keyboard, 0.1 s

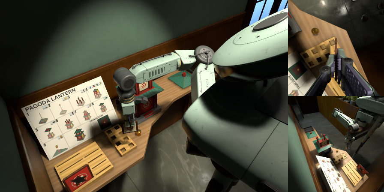R -89 670 589, 0 100 0, 17 0 -99, 3. Base. Camera 889, -2 66 75, 100 4 0

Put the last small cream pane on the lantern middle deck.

> d14 r11 w16 e3 x3
